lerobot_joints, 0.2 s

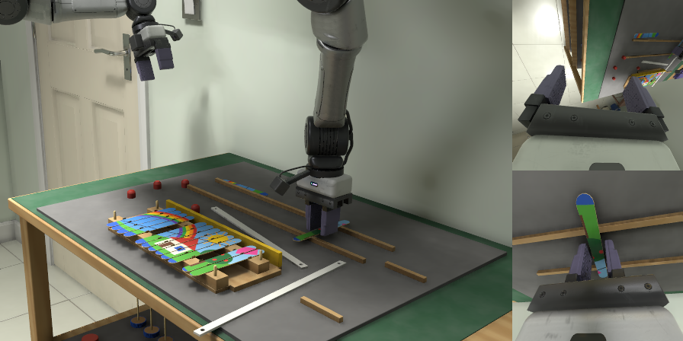R joints 48 37 -121 73 55 -31 -131, 346 -311 28, 0 0 -100, -30 95 0, 25. L joints -33 24 14 122 50 -85 15, 223 330 235, 10 -38 -92, 22 -89 40, 94. Torso joints 658. Base. Camera -268 -1322 492, 41 87 -29, 91 -42 1
{"right_j1.pos": 47.6, "right_j2.pos": 37.2, "right_j3.pos": -121.2, "right_j4.pos": 72.6, "right_j5.pos": 54.9, "right_j6.pos": -30.7, "right_j7.pos": -131.2, "right_grip.pos": 27, "left_j1.pos": -33.4, "left_j2.pos": 24.0, "left_j3.pos": 13.6, "left_j4.pos": 122.4, "left_j5.pos": 49.9, "left_j6.pos": -84.5, "left_j7.pos": 15.3, "left_grip.pos": 100, "t1.pos": 657.9, "forward.pos": 0.0, "left.pos": 0.0, "turn_left.pos": 0.0}

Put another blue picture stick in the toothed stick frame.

{"right_j1.pos": 47.4, "right_j2.pos": 37.0, "right_j3.pos": -121.2, "right_j4.pos": 72.1, "right_j5.pos": 55.0, "right_j6.pos": -30.5, "right_j7.pos": -131.4, "right_grip.pos": 27, "left_j1.pos": -33.5, "left_j2.pos": 24.0, "left_j3.pos": 13.6, "left_j4.pos": 122.4, "left_j5.pos": 49.9, "left_j6.pos": -84.5, "left_j7.pos": 15.3, "left_grip.pos": 100, "t1.pos": 657.9, "forward.pos": 0.0, "left.pos": 0.0, "turn_left.pos": 0.0}
